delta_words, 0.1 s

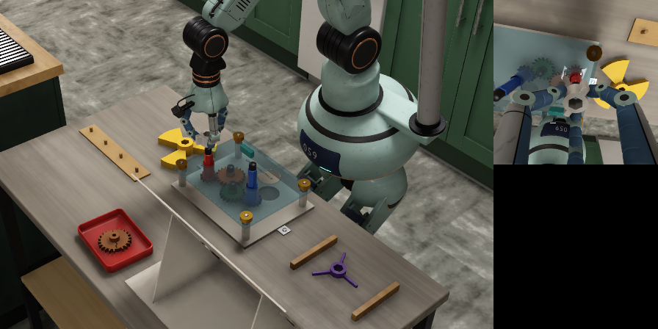R -70 990 1334, 0 100 0, -33 0 94, 29, tips 0 -23 146, 20 11 146, -19 11 146. Base. Camera 1115, 1 63 78, 100 -2 0

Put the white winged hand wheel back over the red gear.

R down 3 tipaway 0 close 15t500510496i490492495m510492495 B500500500
